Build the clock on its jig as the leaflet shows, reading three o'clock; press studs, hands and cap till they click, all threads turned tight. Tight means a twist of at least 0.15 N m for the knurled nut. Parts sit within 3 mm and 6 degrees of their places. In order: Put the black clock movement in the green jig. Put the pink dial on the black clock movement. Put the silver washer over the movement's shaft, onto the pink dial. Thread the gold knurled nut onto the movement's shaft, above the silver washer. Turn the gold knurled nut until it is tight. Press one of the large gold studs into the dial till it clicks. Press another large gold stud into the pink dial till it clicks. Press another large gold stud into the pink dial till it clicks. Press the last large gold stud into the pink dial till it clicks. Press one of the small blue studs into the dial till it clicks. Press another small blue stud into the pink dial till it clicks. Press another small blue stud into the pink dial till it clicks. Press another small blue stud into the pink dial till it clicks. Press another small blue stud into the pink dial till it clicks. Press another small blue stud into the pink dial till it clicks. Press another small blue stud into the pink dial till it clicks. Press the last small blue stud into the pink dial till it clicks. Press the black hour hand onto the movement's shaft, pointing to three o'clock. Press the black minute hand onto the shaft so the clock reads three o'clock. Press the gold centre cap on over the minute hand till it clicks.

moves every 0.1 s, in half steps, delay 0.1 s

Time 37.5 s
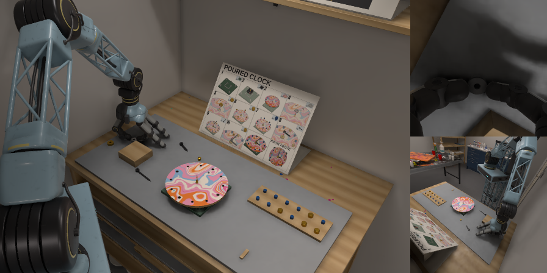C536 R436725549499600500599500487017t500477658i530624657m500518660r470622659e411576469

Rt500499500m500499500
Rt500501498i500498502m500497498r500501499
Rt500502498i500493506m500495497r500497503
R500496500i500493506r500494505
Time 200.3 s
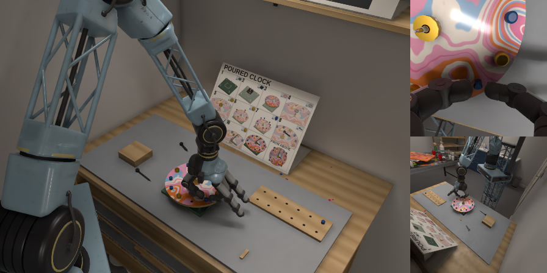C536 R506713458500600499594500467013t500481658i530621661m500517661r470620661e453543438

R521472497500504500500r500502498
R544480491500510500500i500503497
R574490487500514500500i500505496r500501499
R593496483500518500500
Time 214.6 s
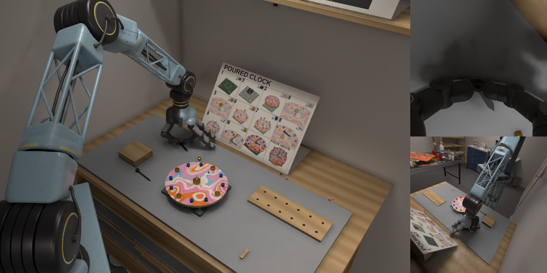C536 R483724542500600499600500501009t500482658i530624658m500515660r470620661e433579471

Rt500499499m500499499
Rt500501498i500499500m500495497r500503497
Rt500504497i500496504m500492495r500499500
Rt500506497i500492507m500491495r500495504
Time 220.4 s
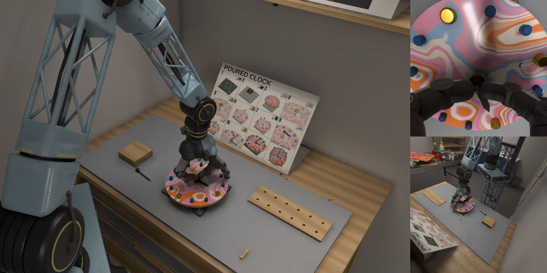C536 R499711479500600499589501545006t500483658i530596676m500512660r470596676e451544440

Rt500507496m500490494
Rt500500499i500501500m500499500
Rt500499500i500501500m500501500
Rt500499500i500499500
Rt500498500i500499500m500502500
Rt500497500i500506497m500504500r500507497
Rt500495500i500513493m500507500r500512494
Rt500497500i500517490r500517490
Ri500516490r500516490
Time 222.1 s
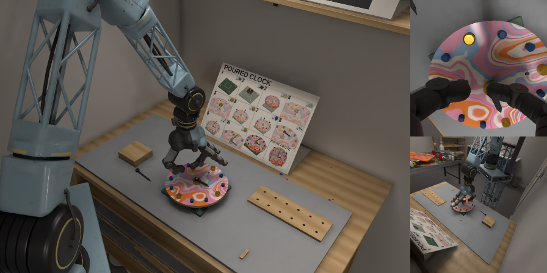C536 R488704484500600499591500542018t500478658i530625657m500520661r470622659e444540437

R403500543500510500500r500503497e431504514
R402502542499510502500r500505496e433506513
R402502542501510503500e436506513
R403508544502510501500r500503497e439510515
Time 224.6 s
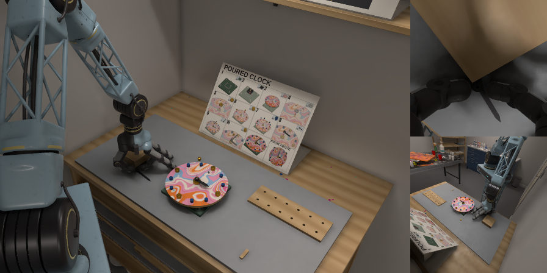C536 R446724503500600499597501525015t500480658i530625657m500518661r470625656e417554453

Rt500504500m500494500
Rt500503500m500494500
Rt500499500m500498499
Rt500501498i500499501m500495496r500497503
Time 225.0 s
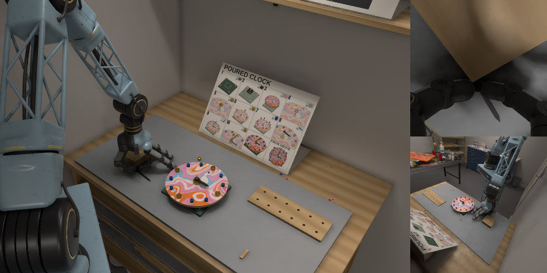C536 R446723503500600499597501525007t500483659i530625657m500513662r470625656e417554453

Rt500502498i500496503r500493506
R501494498t500504498i500495505m500495498r500493506
R501484498i500495505m500495498r500494505
R504466498500498500500t500505498i500492506m500494498r500493505
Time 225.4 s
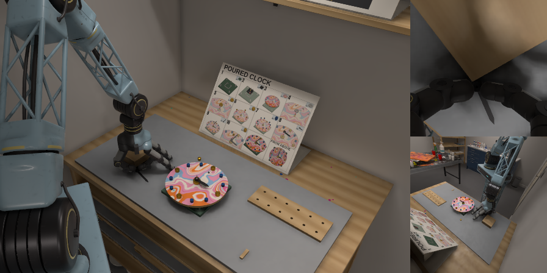C536 R446723503500600499597501525006t500482658i530620661m500512660r470619662e417554453

R509446497500492500500t500505497m500493497r500492506
R525430488500478500500t500506497m500492496r500492505
R546426478500458500500i500501500m500491495r500492505
R566434470498442499500t500507496i500502499m500490495r500492505
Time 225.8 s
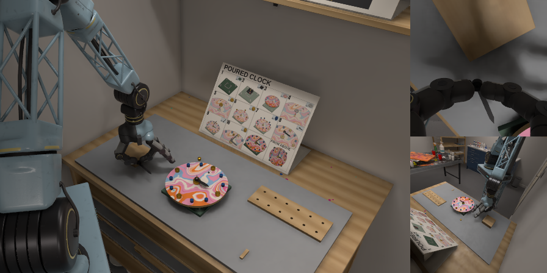C536 R449711501500600500593500536006t500483658i530608670m500512660r470610668e417547447

R579450464498430499500i500501499r500492505e565462457
R585466463500424500500i500498501r500492504e572472464
R586480461499422502500e579480469
R587490460497424501500i500496503r500496502
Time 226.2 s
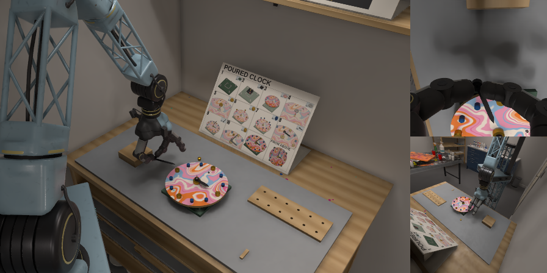C536 R465702494500600500564500577006t500483658i530608670m500512660r470600674e430538437

R586494461498424499500i500495503r500496502
R584498460500424500500i500497502
R587498460500422500500i500500499
R583502462500426500500i500499500
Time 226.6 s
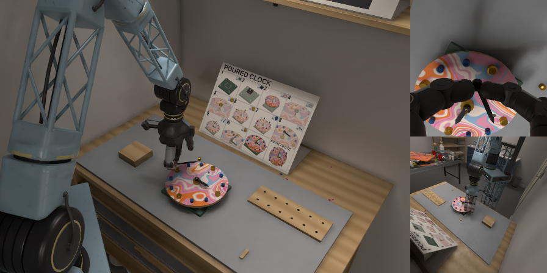C536 R483701486500600499513501599006t500483658i530604673m500512660r470596676e447536431

R576504466500432500500
R558510474500448500500i500495503r500499500
R538518482500468500500
R517520492499486497500
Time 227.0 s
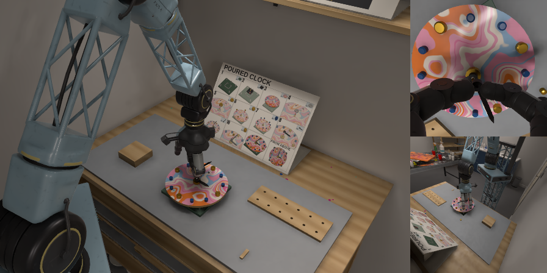C536 R497702480499600499469501595006t500483658i530602674m500512660r470594676e462536425

R504512498499494497500
hold
hold
hold
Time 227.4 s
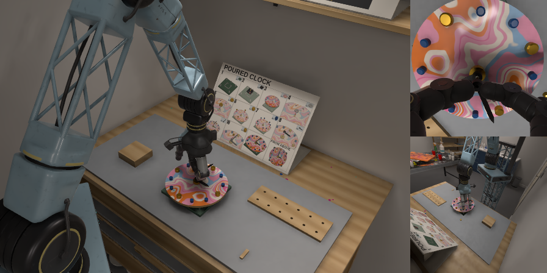C536 R498704479500600499465501594006t500483658i530599675m500512660r470594676e465538426

hold
R500500500502496501500
R500500500502492501500
R500500500500492500500
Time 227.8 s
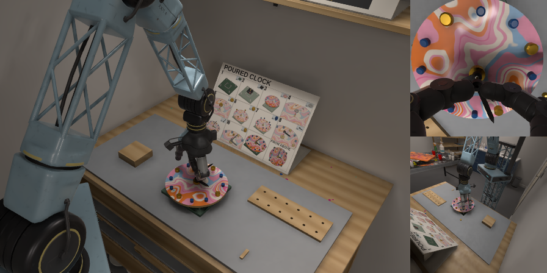C536 R498704479500600499463501593006t500483658i530599675m500512660r470594676e465538426

R500502500500492500500
R500502500500492500500
R501502498500492500500
R500502500500492500500
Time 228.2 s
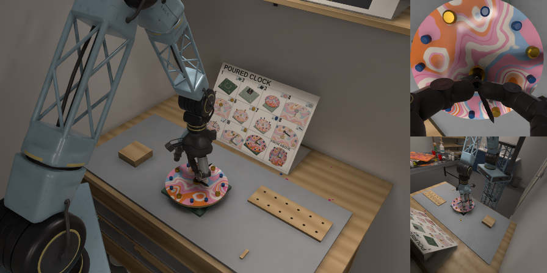C536 R498705479500600499458501591006t500483658i530599675m500512660r470594676e466538426

R500502500500492500500
R500506500500494500500
R498508499
R498508499
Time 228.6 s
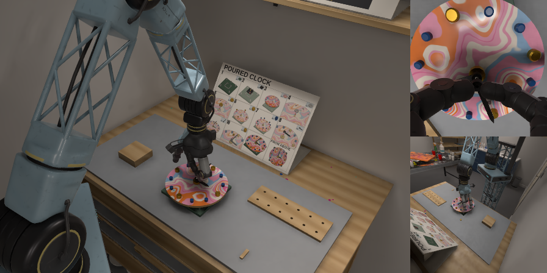C536 R498706479500600499454501589006t500483658i530599675m500512660r470594676e467538426

hold
hold
hold
R500506500t500510494i500501499m500486492r500502499
R500514500t500513492m500482489
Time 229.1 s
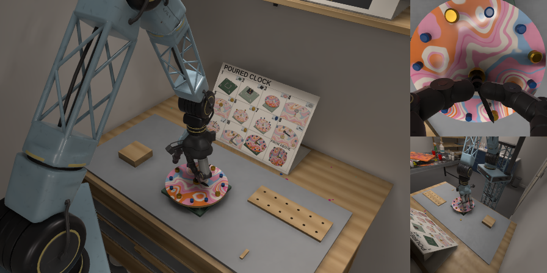C536 R498707479500600499454501589006t500483658i530599675m500512660r470594676e467539426

R500518500i500499500r500501500
R500518500i500497501m500481489
R500518500r500499501
R500522500i500497501
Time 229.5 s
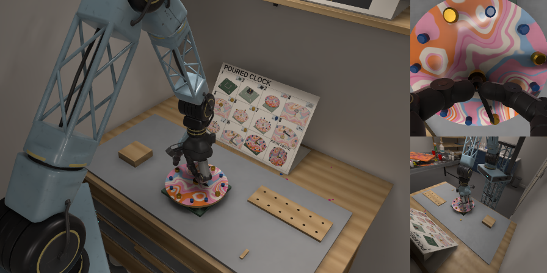C536 R498709479500600499454501589006t500483658i530597675m500512660r470596676e468540428

hold
R500516500
R500506500
R500496500
R500494500
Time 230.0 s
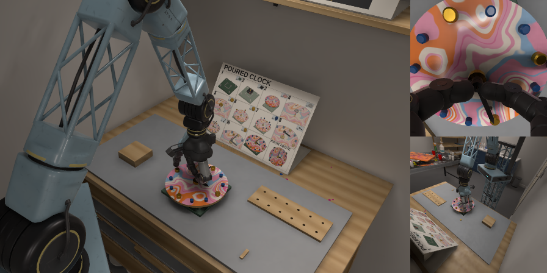C536 R498709479500600499454501589006t500482657i530595676m500512660r470595676e468540428

Rt500513493i500499500m500480488
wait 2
Rt500507496m500490494
Rt500500499i500501500m500499500
Rt500499500m500501500
hold
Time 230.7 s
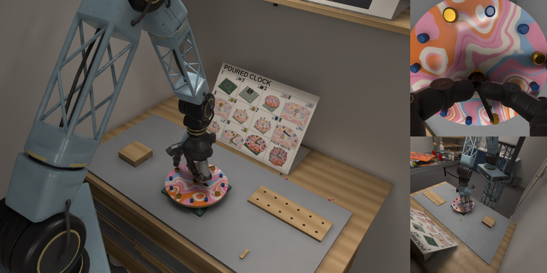C536 R498708479500600499454501589006t500483659i530594676m500512661r470595676e468540427

Rt500498500m500502500
Rt500497500i500509495m500505500r500510495
Ri500519490m500505499r500517491
Rt500499499i500520488r500522486
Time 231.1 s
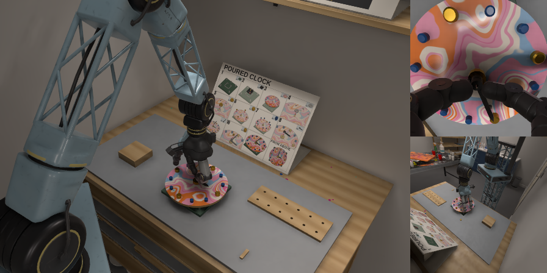C536 R498708479500600499454501589011t500480659i530600674m500515661r470600674e468540427

Ri500517488r500518487
Ri500511491
R499492502i500508493r500507494
R499480504i500505496r500504496
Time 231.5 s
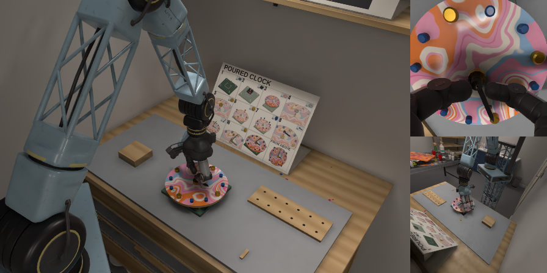C536 R498708479500600499454501589014t500480658i530621660m500517660r470621660e468540427

R502474526500496500500e487494501
R504480555500492500500
R505492585499490502500r500501499
R506500603499488502500
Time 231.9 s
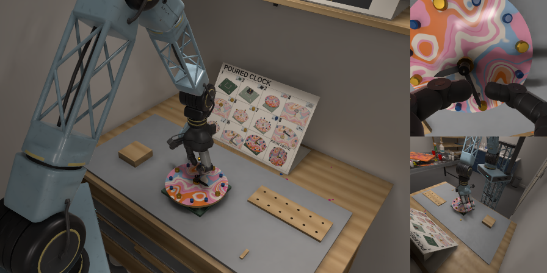C536 R498704487500600499451501587014t500480657i530625657m500517660r470624657e466539428

R506506610500488500500r500501500
R505514612501488498500
R506530603501488498500
R507548587503488499500
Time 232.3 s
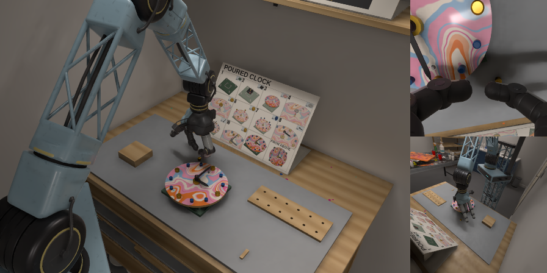C536 R500706510500600498443501582014t500480657i530624657m500518660r470625656e468549438

R503554560503492499500
R500548532
R501532510
hold
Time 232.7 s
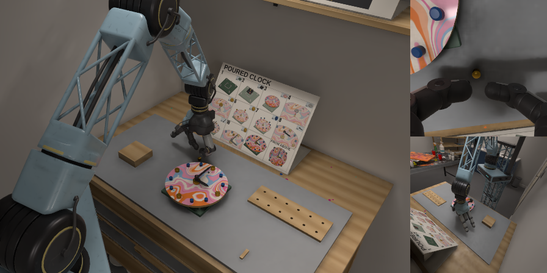C536 R500716521500600499440501580014t500480657i530624657m500518660r470625657e471560449

R502504497
hold
hold
hold
R499514497e497508508
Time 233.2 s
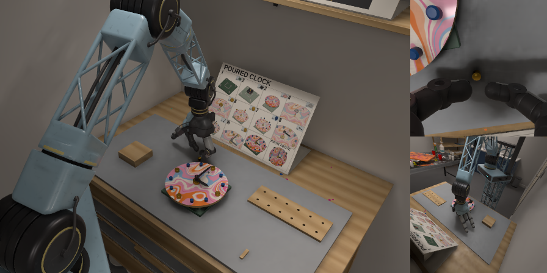C536 R500717521500600499440501580014t500480657i530624657m500518660r470625657e471561449

R498528496e498516513
R498532496e503518514
R498522499e503514509
R500510500e503508507
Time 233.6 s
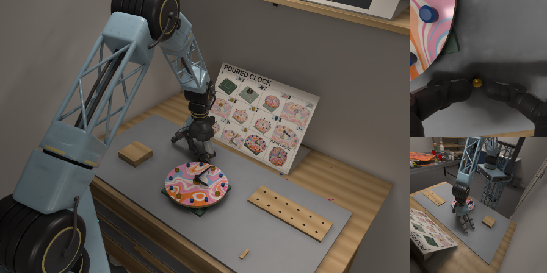C536 R500722520500600499440501580014t500480657i530624657m500518660r470625657e471564451

R500504500e501504503
hold
hold
Rt500502500m500498500
Rt500505500m500495500
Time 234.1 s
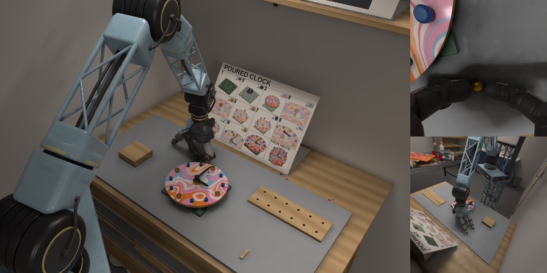C536 R500723520500600499440501580014t500480657i530624657m500518660r470625657e472565452

hold
Rt500504500m500495500
Rt500504500m500495500
Rt500500499m500497498
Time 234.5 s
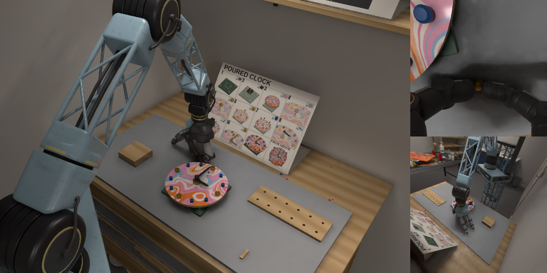C536 R500723520500600499440501580006t500484658i530624657m500513660r470625657e472565452

Rt500504497i500496504m500490494r500497503
Rt500509494i500493506m500484489r500493506
Rt500511493i500493506m500482488r500492507
R501490498t500512493i500492506m500481488r500492506
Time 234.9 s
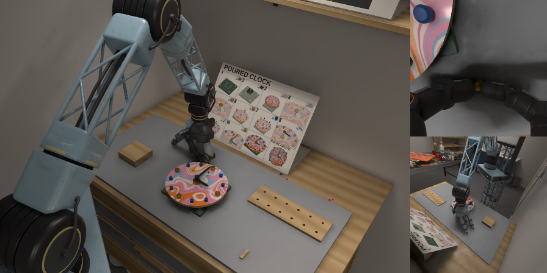C536 R500723520500600499440501580005t500484658i530621660m500512660r470622659e472565452

R499476497i500492506r500492506
R498452492i500492506r500492506
R498434482i500492505m500481489r500492505
R500424461i500493505r500493504
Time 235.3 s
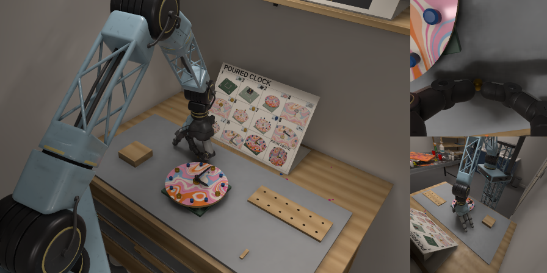C536 R500718519500600500440501580005t500484658i530612667m500512660r470612667e471561449

R498428438
R497442418499502502500i500496502r500494503
R496458406i500501499r500493504
R496474398497504501500
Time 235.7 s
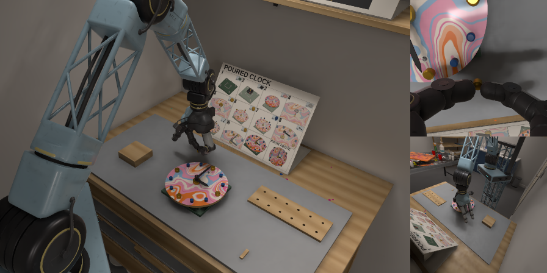C536 R499704508500600500440500580005t500484658i530605672m500512661r470604672e468548438

R496484398i500498501r500495502
R495494403e490464454
R497504414499502502500
R497514440i500497501r500498501
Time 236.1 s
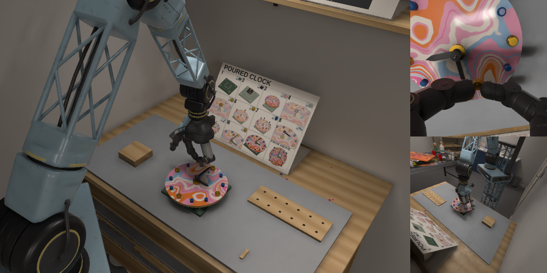C536 R499700487500600500441500581005t500484658i530604673m500512661r470597675e466538426

R500520468
R499516490i500497501
R499508497i500496502
Ri500495502
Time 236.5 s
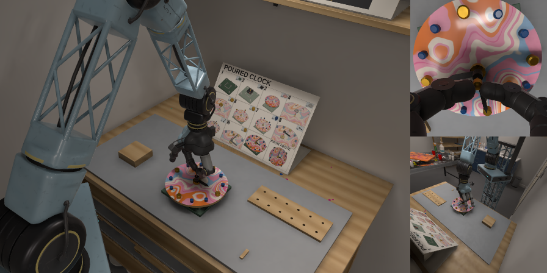C536 R498703479500600500442500581005t500484658i530600674m500512661r470595676e468537423

hold
hold
R499502502
R498506499
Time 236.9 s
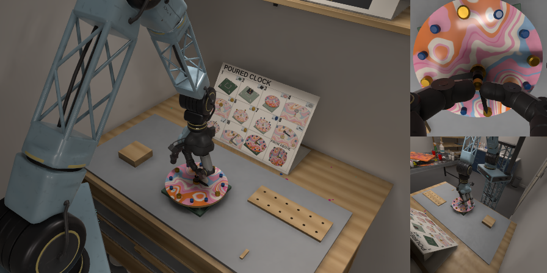C536 R498703479500600499442500581005t500484658i530595676m500512661r470595676e468537424

R500510500
R500512500
hold
hold
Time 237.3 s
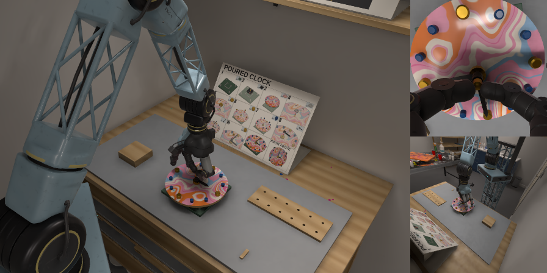C536 R498706479500600499442500581005t500484658i530595676m500512661r470595676e468538425

hold
R500508500
R500514500
R500516500
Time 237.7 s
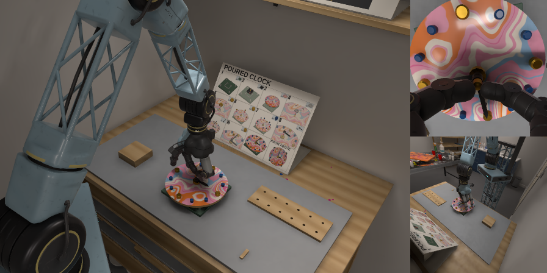C536 R498706479500600499442500581005t500484658i530595676m500512660r470595676e468539425

R500520500
hold
R500516500
R500506500
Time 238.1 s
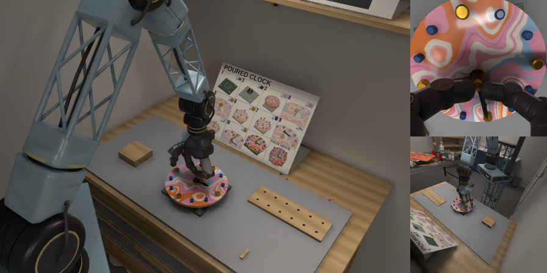C536 R498706479500600500442500581006t500483657i530595676m500513659r470595676e469539426

R500496500
R500494500
hold
hold
R500506500
